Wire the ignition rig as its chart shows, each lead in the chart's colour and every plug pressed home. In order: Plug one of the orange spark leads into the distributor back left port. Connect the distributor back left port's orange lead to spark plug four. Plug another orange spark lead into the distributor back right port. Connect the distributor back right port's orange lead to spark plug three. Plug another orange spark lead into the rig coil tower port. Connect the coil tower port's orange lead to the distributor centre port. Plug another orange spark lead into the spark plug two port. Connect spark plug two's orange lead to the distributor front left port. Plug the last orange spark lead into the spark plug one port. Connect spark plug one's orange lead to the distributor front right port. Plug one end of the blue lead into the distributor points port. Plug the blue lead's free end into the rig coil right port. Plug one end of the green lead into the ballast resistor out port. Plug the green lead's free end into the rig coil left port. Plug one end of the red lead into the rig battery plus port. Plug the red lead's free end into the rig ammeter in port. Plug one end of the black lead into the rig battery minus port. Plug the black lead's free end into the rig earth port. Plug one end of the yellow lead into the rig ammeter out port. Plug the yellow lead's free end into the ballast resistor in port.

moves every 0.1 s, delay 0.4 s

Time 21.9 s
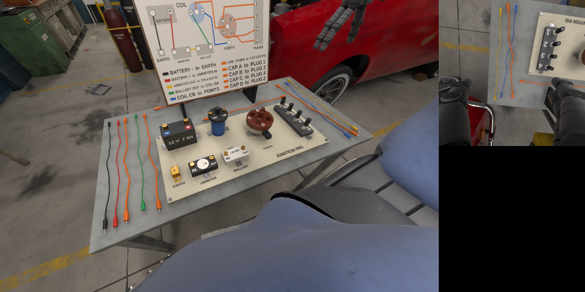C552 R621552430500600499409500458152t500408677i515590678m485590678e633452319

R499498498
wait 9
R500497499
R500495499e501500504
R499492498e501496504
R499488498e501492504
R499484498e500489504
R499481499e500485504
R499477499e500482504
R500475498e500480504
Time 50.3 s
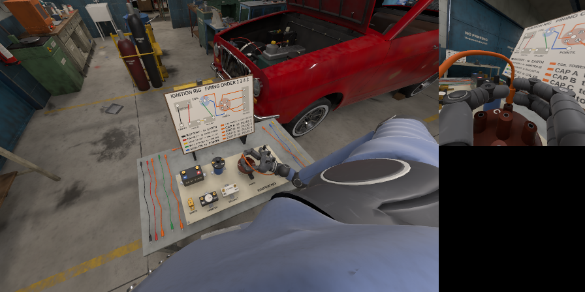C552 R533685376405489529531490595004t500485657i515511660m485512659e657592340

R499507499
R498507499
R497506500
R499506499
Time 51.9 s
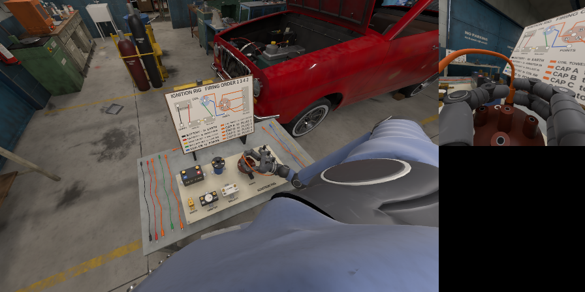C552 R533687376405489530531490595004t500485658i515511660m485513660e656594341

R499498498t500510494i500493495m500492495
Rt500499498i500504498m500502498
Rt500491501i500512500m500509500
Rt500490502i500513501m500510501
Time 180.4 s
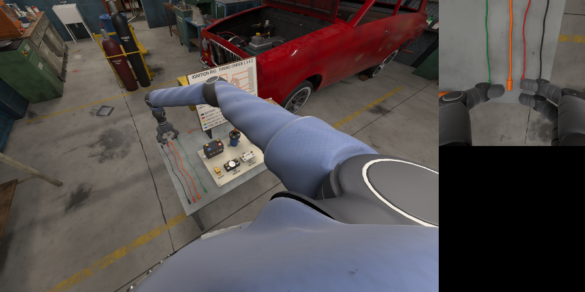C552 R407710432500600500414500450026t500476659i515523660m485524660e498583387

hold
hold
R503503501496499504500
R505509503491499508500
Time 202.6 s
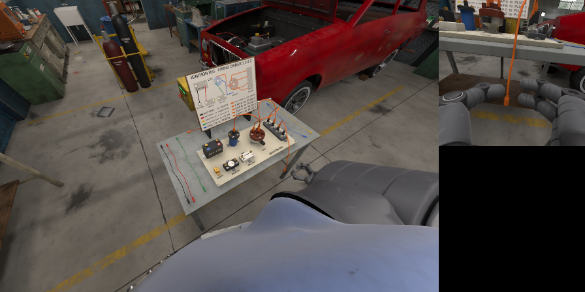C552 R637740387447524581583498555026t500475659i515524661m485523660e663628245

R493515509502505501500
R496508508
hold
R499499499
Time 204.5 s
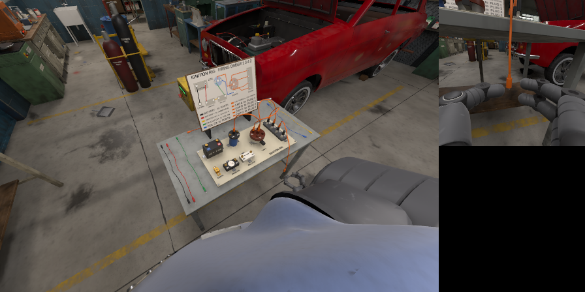C552 R634758385472510595596501529026t500475659i515524661m485523660e637655235

R493504518e496506517
R495501514
R497500506
hold
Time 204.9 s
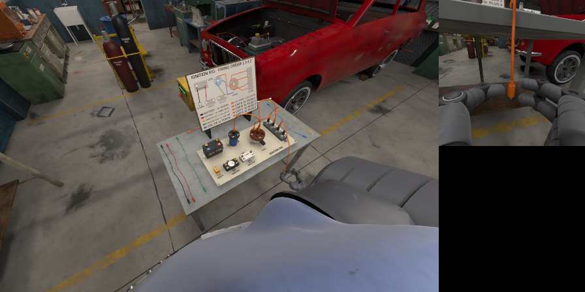C552 R630758395472515595596501529026t500475659i515524661m485523660e639655240

hold
hold
R499499501t500505500i500494500m500495500
R499499503
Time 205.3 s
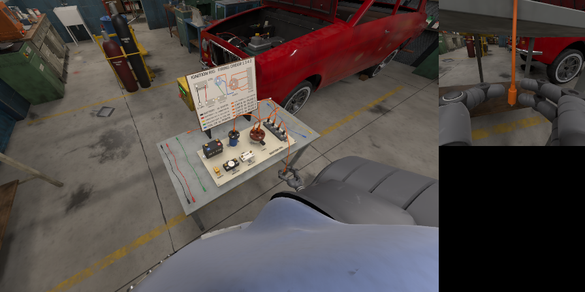C552 R628760399472516595596501529026t500475659i515524661m485523660e637657244

Ri500494500m500495500
Rt500503500i500494500m500495500
Rt500503500i500494500m500495500
Rt500503500i500494500m500495500
Rt500499499i500494499m500499499
Rt500500499i500499499m500499499
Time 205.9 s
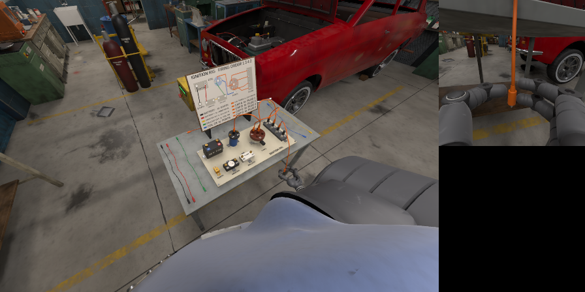C552 R628760400472516595596501529016t500480659i515518661m485519660e637657245

Rt500507496i500495497m500494497
Rt500513493i500491494m500489495
Rt500517490i500487492m500486492
Ri500487493
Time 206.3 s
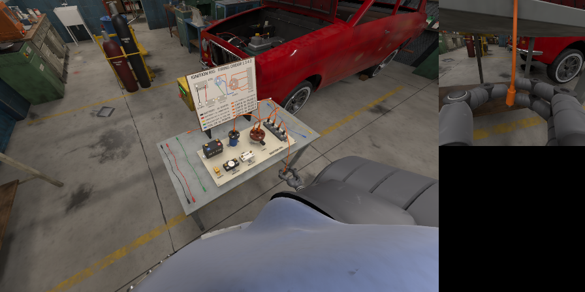C552 R628760400472516595596501529010t500481659i515512661m485515661e637657245

Rm500487493
Rt500515492
hold
hold
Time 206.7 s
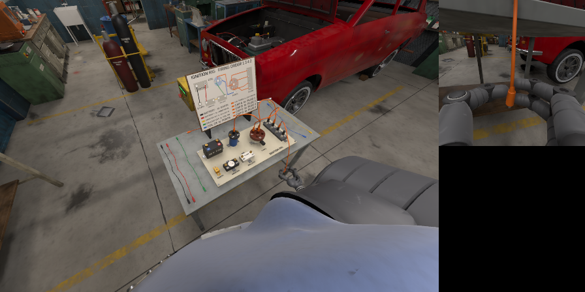C552 R628760400472516595596501529006t500484657i515511659m485513659e637657245

R500487497
R500473494501499500500
R500456491
R498446489502499500500e525471475
R495438488503498501500
R489435489503496502500
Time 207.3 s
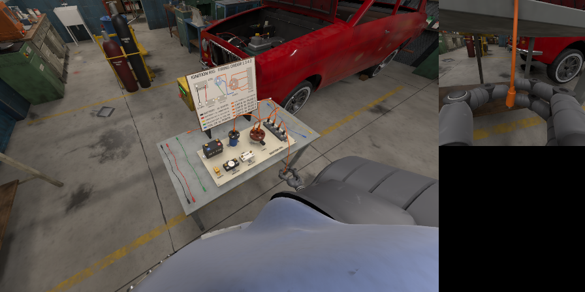C552 R628758400472516595596501528005t500484657i515510659m485513659e638656244

R482435493503495502500e523467482
R475439499502495503500e521470489
R467443506502494504500e517478498
R461450514502494505500e512487507
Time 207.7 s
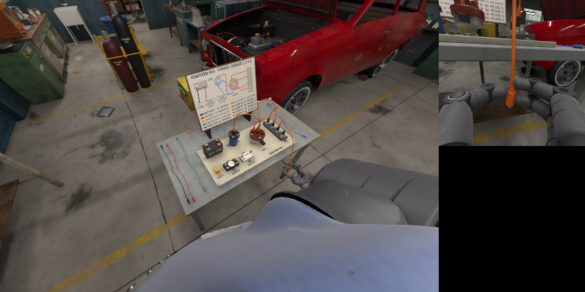C552 R627738396470515594595501530005t500484657i515510659m485513659e648644233

R455456523501494505500
R453463529501494505500
R452466535503495505500
R453469537503496504500e496516532
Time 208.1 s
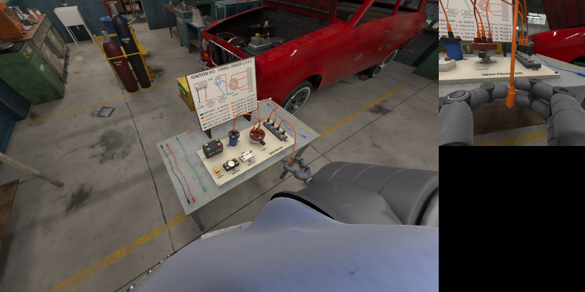C552 R618713394464512592593504536005t500484657i515510659m485513659e657631227

R454468538504497502500e496516535
R455466537504498500500e495515534
R456464534504500498500e493515531
R459464529504501497500e493512528
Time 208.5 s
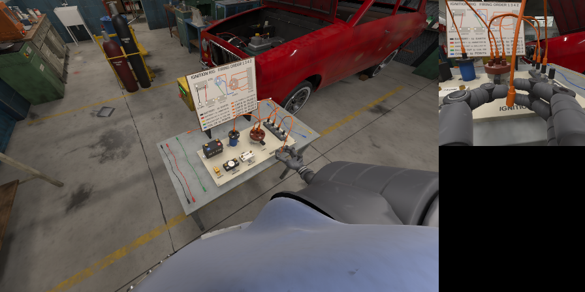C552 R599697405456507589590509543005t500484657i515510659m485513659e659632234

R466468523503501496500
R473476518503501496500
R481488512502501497500
R486496508502501498500
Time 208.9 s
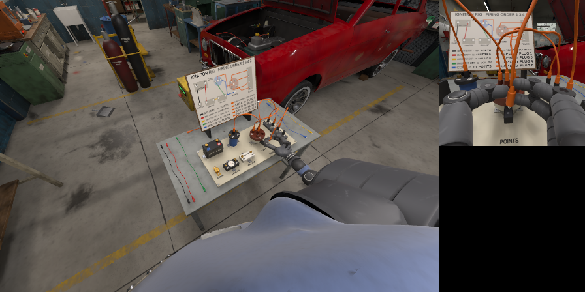C552 R580683420454502589589507546005t500484657i515510659m485513659e656638247

hold
R497499500
hold
hold
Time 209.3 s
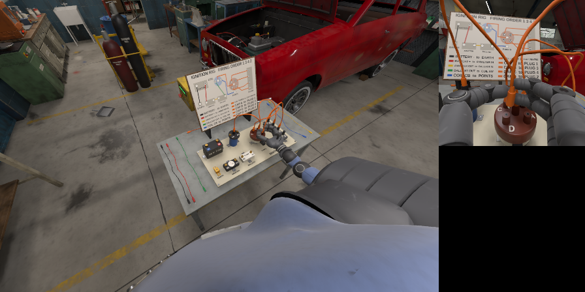C552 R569673429456500590590501544005t500484657i515510659m485513659e654643255

hold
hold
hold
R500499498
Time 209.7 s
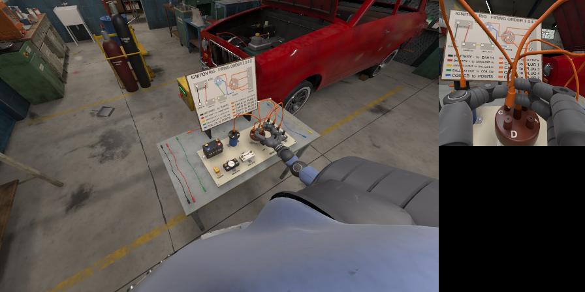C552 R567674430456500590590500544005t500484657i515510659m485513659e652644256

hold
R500498498
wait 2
R496504500505500499500
R494509500509500498500
R495514500508500498500
R497512499505500499500
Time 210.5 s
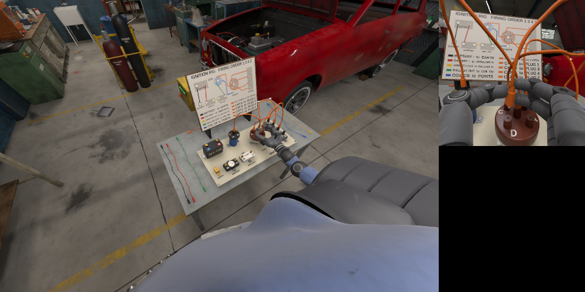C552 R568674429456500590590500544005t500484657i515510659m485513659e652644256

R498508499
hold
hold
hold
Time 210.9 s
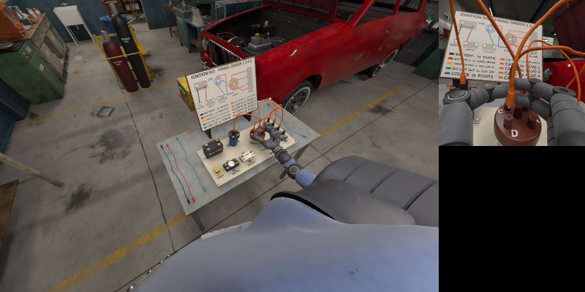C552 R566677430456493589590494544005t500484657i515510659m485513659e648649256

hold
hold
R500501498501500498500
R501503497502500497500
R500504499
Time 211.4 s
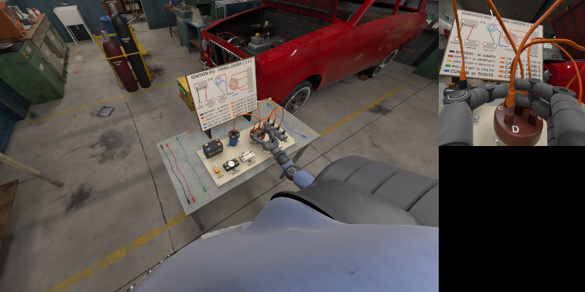C552 R566679430456492589590493544005t500484657i515510659m485513659e646651256

R499503502
R498501503
R498501503
R499501501
R500501499
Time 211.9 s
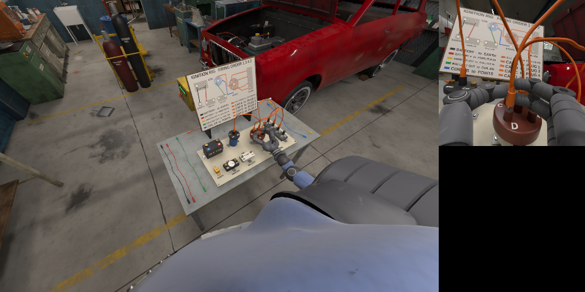C552 R566681430456491589590490544005t500484657i515510659m485513659e646651256

R500501498
R500502498e502499502
R499503498
R499504498
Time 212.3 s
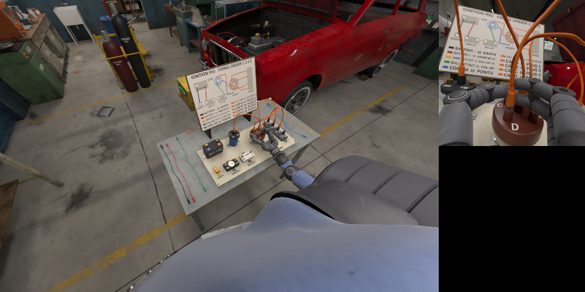C552 R566682431456491589590490543005t500484657i515510659m485513659e645652257

R499506499
R499507500
R500507498
R501508495
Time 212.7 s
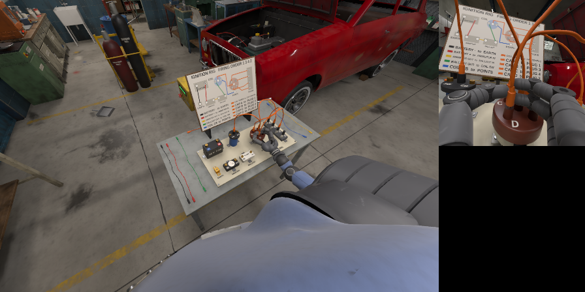C552 R566683431456491589590490543005t500484657i515510659m485513659e645652258

R500508496
R499507499
Rt500511495i500491496m500488495
Ri500492497
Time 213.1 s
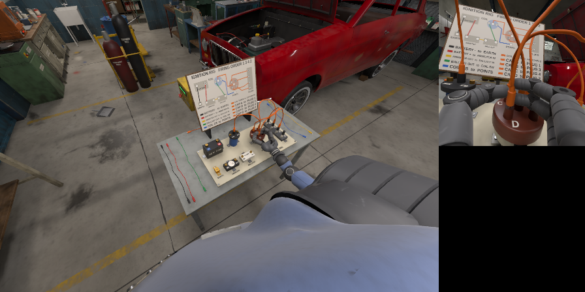C552 R566683432456491589590490543005t500484657i515511659m485513659e645652259

Rt500508497m500493498
Rt500509496i500491496m500492497
Ri500491496
Rt500509495i500490496m500491496
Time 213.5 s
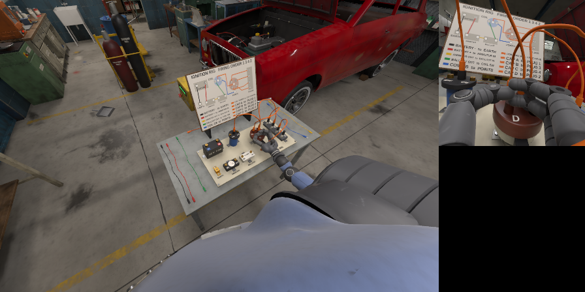C552 R566685431456491589590491543000t500494653i515503656m485504655e645652257

Rt500510495i500490495
R500497498m500491495
R505488493498501501500t500511494i500489494m500490495
R512481486495501502500
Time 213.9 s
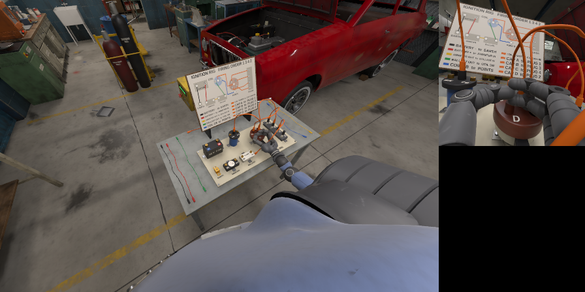C552 R566685431456491589590490543000t500494654i515503657m485503657e645652258

R527485474495502502500
R540496464496502502500t500511493m500490494e521473465
R548504459497502502500i500489494e519472460
R549506460498502502500e516473461
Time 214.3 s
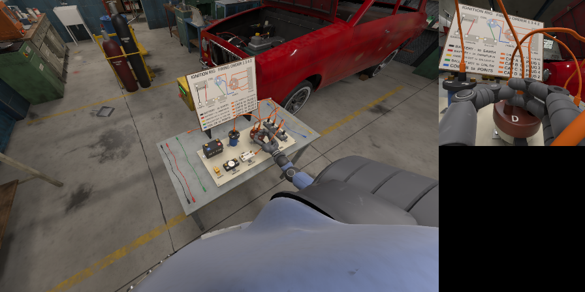C552 R567683429456493590590492543000t500494655i515502658m485503658e646651256

R549509460498503501500e511476461
R549511461498503501500m500490494e509477463
R548518464497503500500i500489493
R547525467497503499500
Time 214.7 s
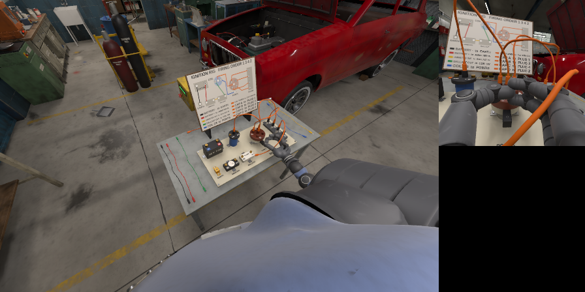C552 R584682415459498591591497541000t500494655i515502658m485503658e654640243

R547530470497503499500
R545533474497503499500e498495485
R540538478497503499500e496502493
R536545482497504499500e491510497
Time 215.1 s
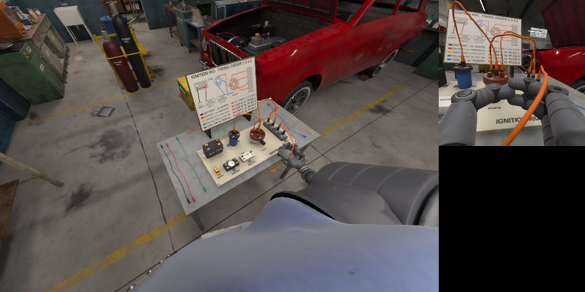C552 R604689400462502593593500538000t500494655i515502659m485503658e659630228

R527551490498504499500e486522505
R518552498498504499500e483528512
R511546501498504499500
R507535501498503499500
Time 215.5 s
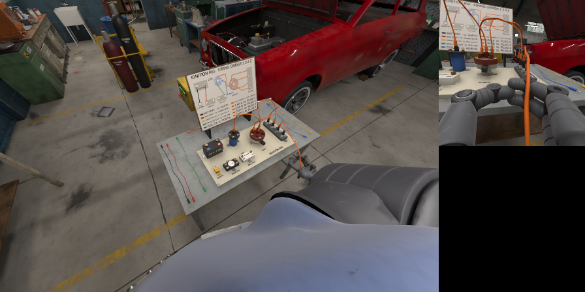C552 R623704390466507594594500535000t500494655i515502659m485502658e658627221

R503520500
hold
hold
hold
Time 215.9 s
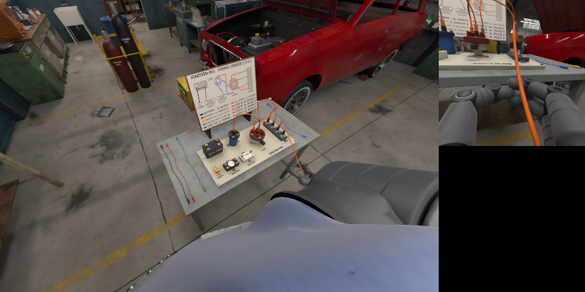C552 R630724389470509595595500530000t500494655i515502658m485502658e652636223

hold
R499499501
R499499502
hold
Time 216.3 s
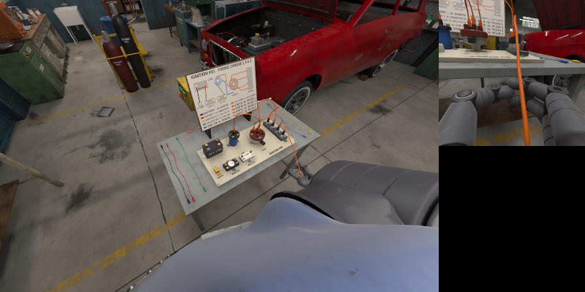C552 R631728389471510595596500529000t500494655i515502658m485502658e650639225

hold
hold
hold
hold
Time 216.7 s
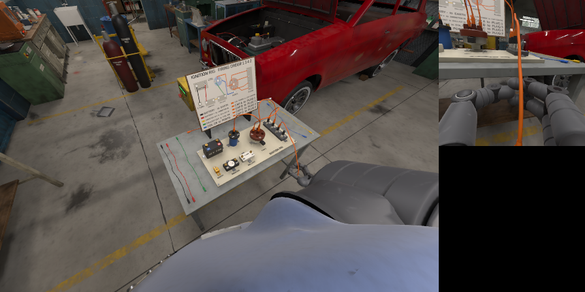C552 R631728389471510595596500529000t500494655i515502658m485502658e650639225

hold
hold
R500500501t500510494i500490494m500491495
R502502501t500501498i500500498m500501498
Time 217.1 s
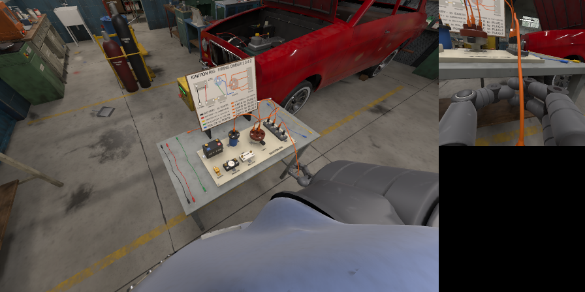C552 R631728389471510595596500529000t500494655i515502658m485502658e650639225

R503503501t500488502i500512500m500512501
R503503501t500482504i500519501m500518501
R503503501t500483505m500517502
R503502501t500491501i500512501
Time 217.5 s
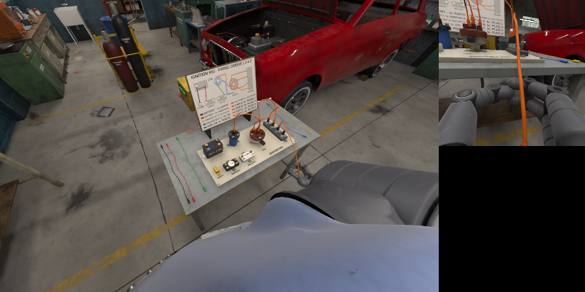C552 R631728390471510595596500529000t500494656i515502659m485503658e650639225

R503502501m500505501
R503502501
R502503501i500501501
R502503501
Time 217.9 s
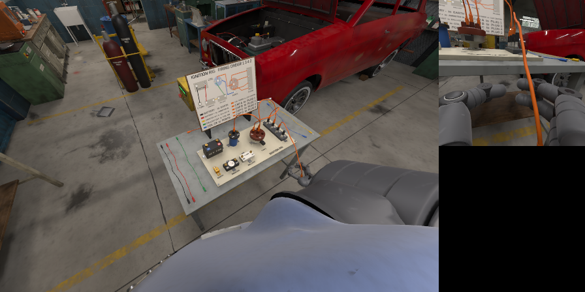C552 R633730390471510595596500529020t500477659i515519659m485520659e649640226

R502503501
R503502501
R503502501
R503503501499501500500
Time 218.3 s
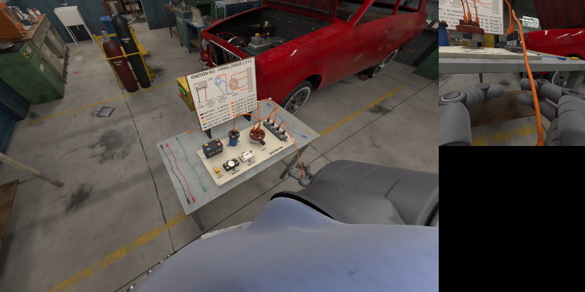C552 R635731390471510595596500529025t500475658i515523660m485523660e649641227

R503503501
R502505501
R499514498
R496527495499500499500e490514511
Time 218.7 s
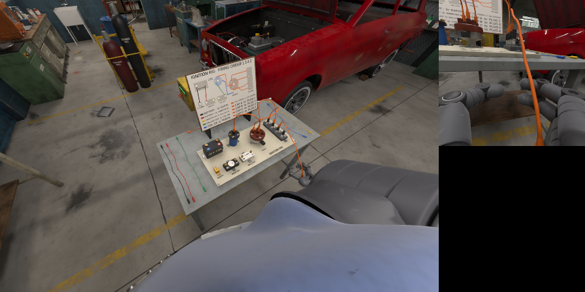C552 R636733391471510595596500529025t500475658i515524661m485523660e649642228

R493540492e485520515
R492546491498500499500
R492543491
R493534493
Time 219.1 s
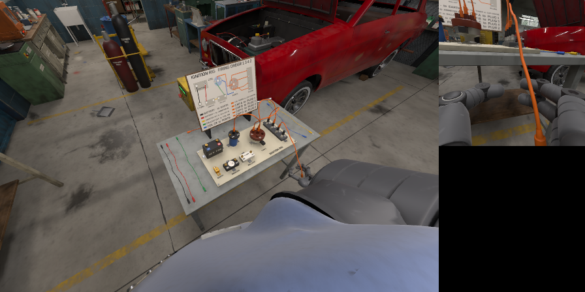C552 R637738391472511595596500529025t500475658i515524661m485523660e647644230

R495519496
hold
hold
hold
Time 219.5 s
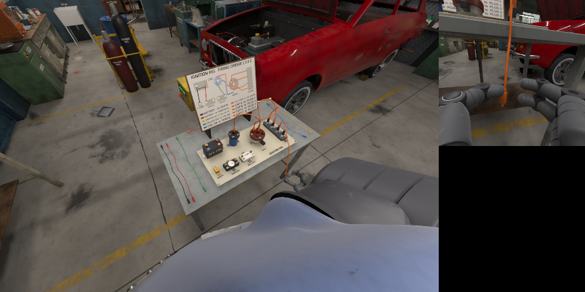C552 R634756387472512595596500529025t500475658i515524661m485523660e640652235

R500499500499500500500
hold
R499498500
hold
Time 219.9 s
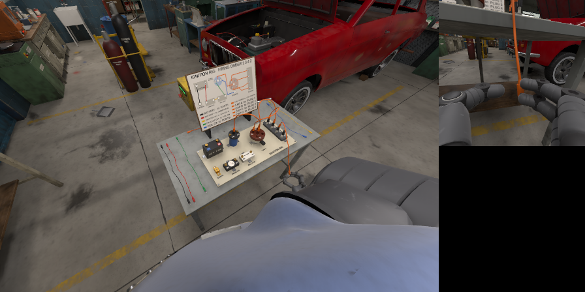C552 R634759387472512595596500528025t500475658i515524661m485523660e638655236

hold
hold
hold
hold
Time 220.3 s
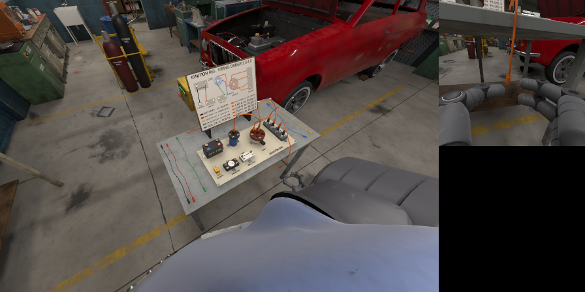C552 R634759387472513595596500528025t500475658i515524661m485523660e638655236

hold
hold
hold
hold
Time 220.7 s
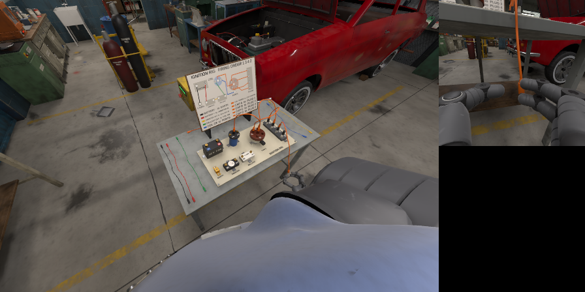C552 R634759387472513595596500529025t500475658i515524661m485523660e638655236

hold
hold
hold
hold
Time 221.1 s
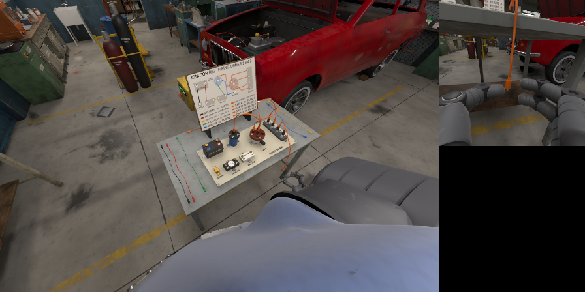C552 R634759387472513595596500529025t500475658i515524661m485523660e638655236

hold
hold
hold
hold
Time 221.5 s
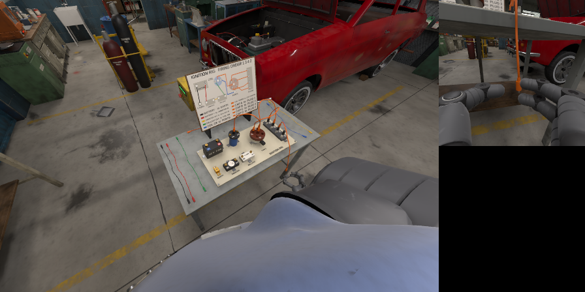C552 R634759387472513595596500529025t500475658i515524661m485523660e638655236

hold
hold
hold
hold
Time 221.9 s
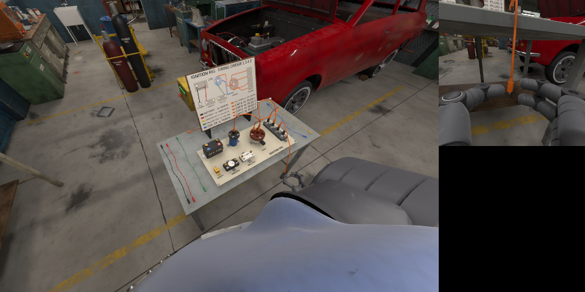C552 R634759387472513595596500529025t500475658i515524661m485523660e638655236

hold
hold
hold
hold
